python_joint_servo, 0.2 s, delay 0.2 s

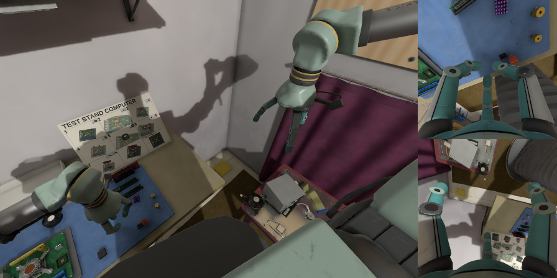R joints -8 125 5 123 -85 81 99, 340 -396 1145, 0 0 -100, 0 100 0, 142, tips 0 -82 147, 71 41 147, -71 41 147. L joints 62 38 -78 118 -152 117 -34, 406 150 898, 0 0 -100, 31 -95 0, 24, tips 0 20 146, 17 -10 147, -17 -10 146. Torso joints 433. Base. Camera 98 -36 1476, 63 -30 -71, -43 -90 0
right.servo_j([-0.134, 2.185, 0.096, 2.154, -1.479, 1.420, 1.725])
right.gripper.move(0.142)
right.move_thumb(0.000, -0.082, 0.147)
right.move_index(0.071, 0.041, 0.147)
right.move_middle(-0.071, 0.041, 0.147)
left.servo_j([1.078, 0.655, -1.365, 2.066, -2.649, 2.039, -0.587])
left.gripper.move(0.024)
left.move_thumb(0.000, 0.020, 0.146)
left.move_index(0.017, -0.010, 0.147)
left.move_middle(-0.017, -0.010, 0.146)
torso.move(0.433)
base.move(0.000, 0.000, 0.000)

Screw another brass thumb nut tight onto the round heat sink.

right.servo_j([-0.131, 2.185, 0.096, 2.155, -1.477, 1.422, 1.724])
left.servo_j([1.168, 0.380, -1.474, 1.873, -2.606, 1.986, -0.065])
left.move_thumb(0.000, 0.019, 0.146)
left.move_middle(-0.017, -0.009, 0.146)
